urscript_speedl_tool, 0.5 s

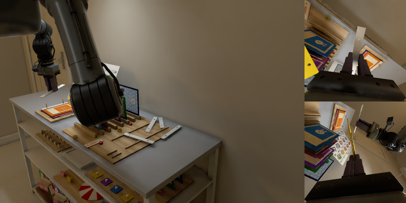R -286 281 1018, -50 9 86, -61 -75 -27, 6. L -493 343 1152, 3 99 10, -94 0 34, 19. Base. Camera 555, 0 34 94, 100 1 0

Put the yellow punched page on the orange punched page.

speedl(in_tool([0.018, -0.009, 0.003, 0.06, -0.32, 0.55]), a=5) # right
rq_move(255) # right
speedl(in_tool([-0.001, -0.001, 0.000, 0.00, 0.00, 0.00]), a=5) # left
rq_move(211) # left
set_base([0.000, 0.000, 0.000])
